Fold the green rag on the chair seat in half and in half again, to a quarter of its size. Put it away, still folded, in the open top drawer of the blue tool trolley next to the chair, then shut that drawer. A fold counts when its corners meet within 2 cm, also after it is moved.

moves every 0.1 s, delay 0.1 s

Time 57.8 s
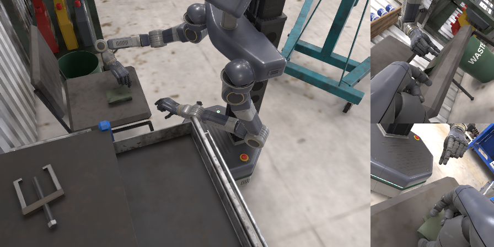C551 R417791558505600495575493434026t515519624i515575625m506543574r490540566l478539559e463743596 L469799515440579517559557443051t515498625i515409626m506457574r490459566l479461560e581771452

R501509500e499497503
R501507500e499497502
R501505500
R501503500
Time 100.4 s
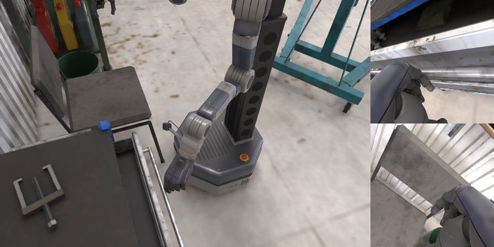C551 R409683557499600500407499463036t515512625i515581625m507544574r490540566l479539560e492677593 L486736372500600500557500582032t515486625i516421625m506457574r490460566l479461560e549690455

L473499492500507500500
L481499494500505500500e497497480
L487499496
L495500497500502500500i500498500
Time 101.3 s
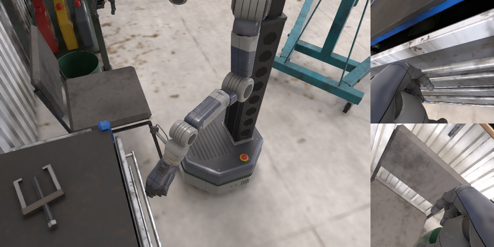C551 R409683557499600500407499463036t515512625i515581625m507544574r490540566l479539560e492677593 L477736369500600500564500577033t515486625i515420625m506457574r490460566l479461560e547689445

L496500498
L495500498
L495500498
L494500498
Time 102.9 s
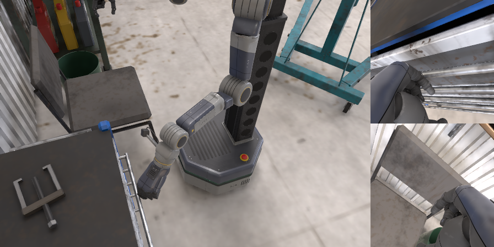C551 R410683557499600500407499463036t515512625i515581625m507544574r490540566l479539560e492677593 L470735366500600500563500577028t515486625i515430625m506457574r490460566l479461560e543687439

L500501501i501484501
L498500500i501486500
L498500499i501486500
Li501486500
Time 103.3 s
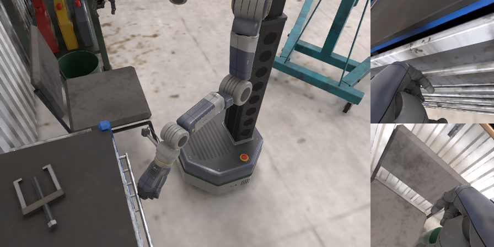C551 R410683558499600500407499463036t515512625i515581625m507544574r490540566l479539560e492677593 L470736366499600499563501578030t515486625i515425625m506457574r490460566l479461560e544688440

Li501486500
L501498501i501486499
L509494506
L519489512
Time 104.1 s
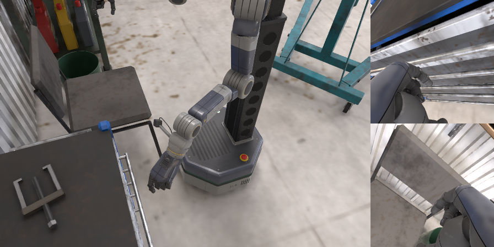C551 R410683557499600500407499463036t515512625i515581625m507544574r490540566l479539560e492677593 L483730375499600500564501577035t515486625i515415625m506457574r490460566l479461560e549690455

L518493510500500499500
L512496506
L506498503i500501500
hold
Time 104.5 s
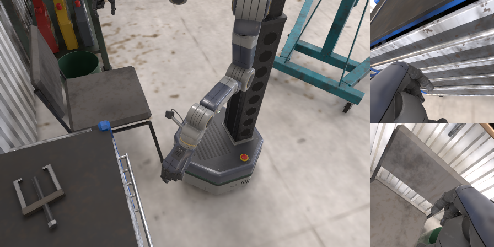C551 R409683557499600500407499463036t515512625i515581625m507544574r490540566l479539560e492677593 L490727378500600500564500577033t515486625i515420626m506457574r490460566l479461560e551690461

hold
hold
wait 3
L500500501
hold
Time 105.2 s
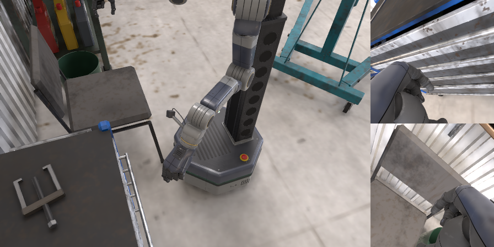C551 R409683557499600500407499463036t515512625i515581625m507544574r490540566l479539560e492677593 L490727379500600500564500577032t515486625i515421626m506457574r490460566l479461560e551690461

hold
hold
hold
hold
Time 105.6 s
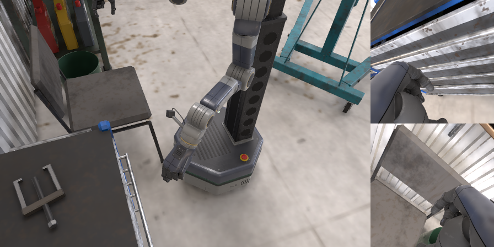C551 R409683557499600500407499463036t515512625i515581625m507544574r490540566l479539560e492677593 L490727379500600500564500577032t515486625i515421626m506457574r490460566l479461560e551690461

hold
hold
hold
hold
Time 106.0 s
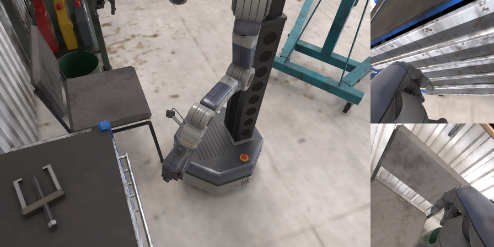C551 R409683557499600500407499463036t515512625i515581625m507544574r490540566l479539560e492677593 L490727379500600500564500577032t515486625i515421626m506457574r490460566l479461560e551690461

done
